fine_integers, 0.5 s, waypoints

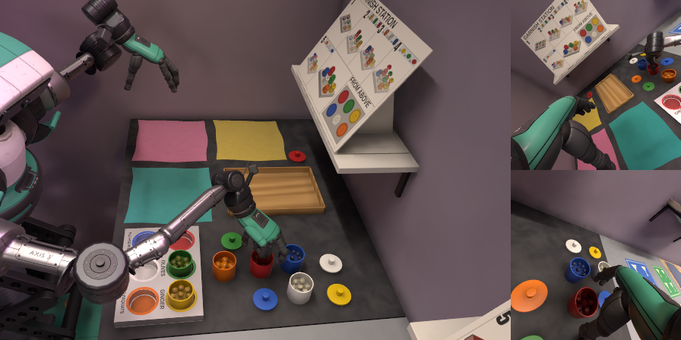R 699 -127 863, 0 0 -100, 84 -54 0, 82, tips 14 -2 124, 24 95 125, 7 95 125, -10 40 66, -21 39 59. L 417 202 1138, 0 1 -100, -100 -1 0, 96, tips 15 12 123, 21 -106 124, 4 -106 125, -13 -107 122, -28 -104 102. Base. Camera 522 -800 1694, 15 76 -64, 99 -12 10
69905,-12703,86349,-27556,-15044,23,8190,1448,-195,12429,2352,9488,12540,658,9502,12524,-982,4014,6581,-2109,3938,5934,41720,20217,113809,-22291,22086,79,9600,1508,1203,12308,2109,-10568,12423,398,-10621,12529,-1253,-10690,12154,-2814,-10438,10222,0,0,0

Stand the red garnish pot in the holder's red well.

70406,-12814,83795,-27564,-15067,-9,8017,1463,20,12429,2352,9288,12540,658,9295,12524,-994,4060,6492,-2168,3941,5888,41724,20209,113805,-22294,22087,76,9600,1508,1203,12308,2109,-10568,12423,398,-10621,12529,-1253,-10690,12154,-2814,-10438,10222,-8,-3,1
